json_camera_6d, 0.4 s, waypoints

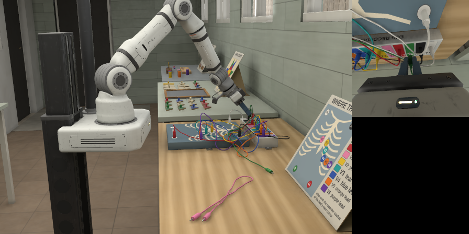R 339 -22 1847, 64 74 21, -5 -23 97, 11. Base. Camera 1312, -3 -97 -23
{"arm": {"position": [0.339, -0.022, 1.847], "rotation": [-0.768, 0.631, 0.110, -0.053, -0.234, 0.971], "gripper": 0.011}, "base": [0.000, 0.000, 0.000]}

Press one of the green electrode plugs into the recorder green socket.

{"arm": {"position": [0.341, -0.016, 1.848], "rotation": [-0.768, 0.630, 0.111, -0.052, -0.233, 0.971], "gripper": 0.000}, "base": [0.000, 0.000, 0.000]}
